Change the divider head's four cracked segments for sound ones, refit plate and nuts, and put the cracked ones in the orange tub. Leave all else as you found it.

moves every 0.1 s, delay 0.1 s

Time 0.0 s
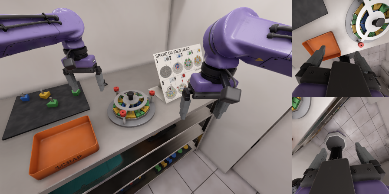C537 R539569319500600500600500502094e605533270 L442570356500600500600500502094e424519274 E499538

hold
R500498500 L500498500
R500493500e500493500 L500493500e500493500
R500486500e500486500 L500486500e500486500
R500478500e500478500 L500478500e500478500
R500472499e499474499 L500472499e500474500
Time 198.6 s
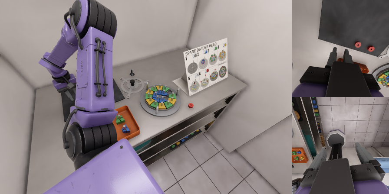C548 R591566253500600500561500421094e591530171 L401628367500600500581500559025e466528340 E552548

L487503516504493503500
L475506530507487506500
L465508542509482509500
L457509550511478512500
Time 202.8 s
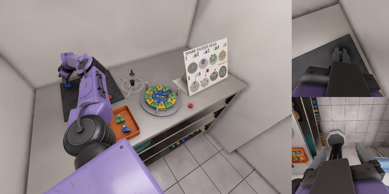C548 R591566253500600500561500421094e591530171 L357642419445583507512499599012e444575357 E552548

hold
hold
hold
Le494491498
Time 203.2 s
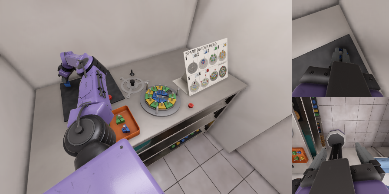C548 R591566253500600500561500421094e591530171 L357642418445583507512500599012e444575357 E552548

Le491487497
Le488483495
Le487485495
Le487486494
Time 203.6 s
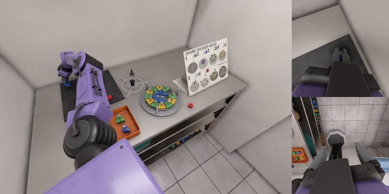C548 R591566253500600500561500421094e591530171 L357641418445583507512500599012e442572356 E552548

Le487488494
L501500500e487490494
Le485491493
Le485491492
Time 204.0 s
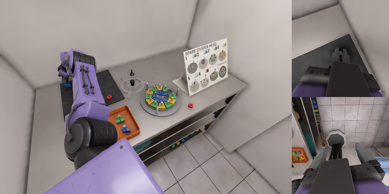C548 R591566253500600500561500421094e591530171 L357641419445583507512500599012e437567353 E552548

L501492499
L503481499
L514467498500502500500
L527456496499504500500
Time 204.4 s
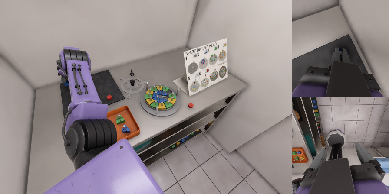C548 R591566253500600500561500421094e592530171 L358637418445583507512499599012e436561352 E552548

L544459493499506500500
L557470489499507500500
L566484487499508500500
L571494487499509500500e551459487
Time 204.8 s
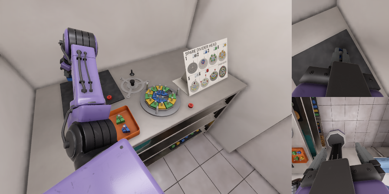C548 R591566253500600500561500421094e591530171 L375626416445583512520500598012e451543350 E552548

L573499487499510500500
L573501487500510500500
L573501487500510500500
L573501487499510500500
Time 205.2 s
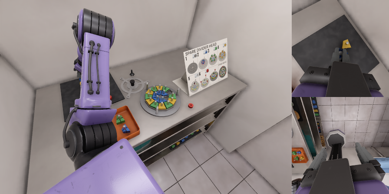C548 R591566253500600500561500421094e591530171 L396626412446582517530500595012e464535346 E552548

L574501487499510500500
L573501487499510499500
L573501487499510499500
L573501487499510499500
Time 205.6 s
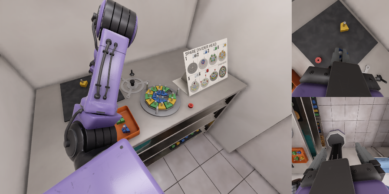C548 R591566253500600500561500421094e591530171 L420625407448582523541500591012e480529339 E552548

L573501487499510500500
L574501487500510500500
L574501487499511500500
L574502487499510500500
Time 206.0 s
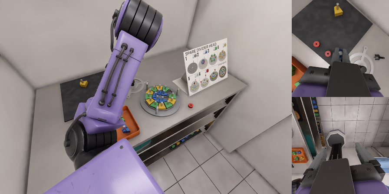C548 R591566253500600500561500421094e591530171 L447625403452582530553500585012e498526326 E552548

L573502487499511500500e528499469
L573502487500510500500
L573501487500510500500
L574501487499510500500
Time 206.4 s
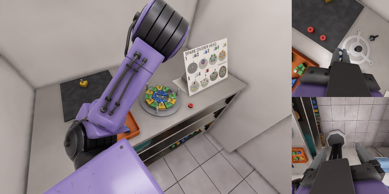C548 R591566253500600500561500421094e591530171 L471625398455582536562500578012e507526315 E552548

L574502487499510500500
L574502487499511500500e516504475
L574502487499511499500e509501481
L574502487499510499500e502497489
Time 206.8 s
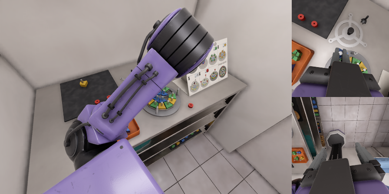C548 R591566253500600500561500421094e591530171 L492625395459582540570501571012e513528308 E552548

L574502486499510500500e499497496
L573503487500510500500e498498502
L569510488500510500500e501504507
L562520489500509499500e505511512
